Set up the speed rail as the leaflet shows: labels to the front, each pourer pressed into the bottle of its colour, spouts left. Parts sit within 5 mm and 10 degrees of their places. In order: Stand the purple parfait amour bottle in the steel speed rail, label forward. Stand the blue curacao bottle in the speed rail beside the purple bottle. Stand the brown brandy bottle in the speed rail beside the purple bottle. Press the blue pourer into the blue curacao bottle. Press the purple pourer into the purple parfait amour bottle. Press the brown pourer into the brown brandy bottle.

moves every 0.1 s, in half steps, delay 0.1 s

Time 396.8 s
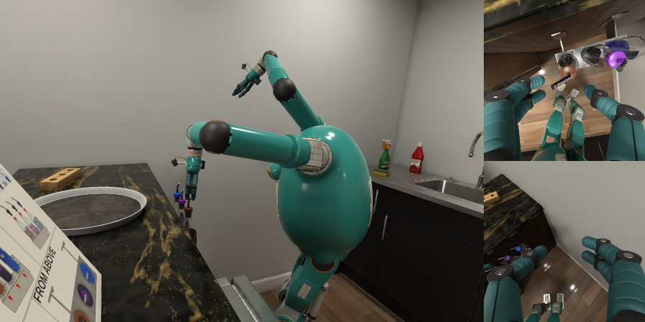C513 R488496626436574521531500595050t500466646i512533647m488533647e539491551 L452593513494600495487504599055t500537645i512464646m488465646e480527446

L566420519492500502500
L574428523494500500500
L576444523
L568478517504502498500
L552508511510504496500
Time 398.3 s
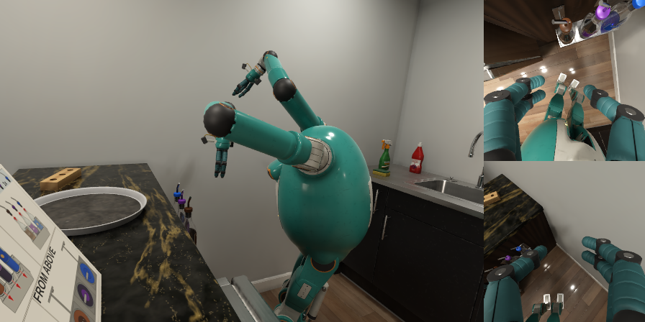C513 R488496626435573521531500595050t500466646i512533647m488533647e539491551 L477573520494600494489505599056t500537645i512464646m488465646e482516448

hold
hold
hold
hold
hold
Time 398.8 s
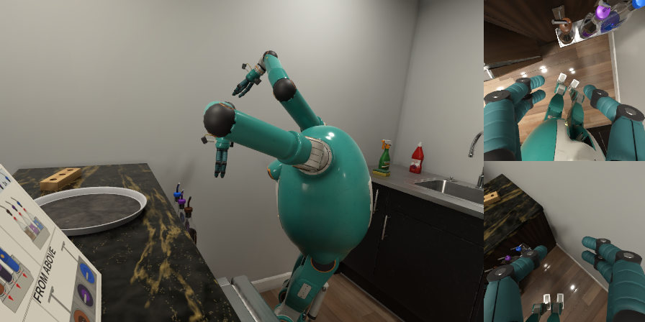C513 R488496626435573521531500595050t500466646i512533647m488533647e539491551 L477573520494600494489505599056t500537645i512464646m488465646e482516448

done
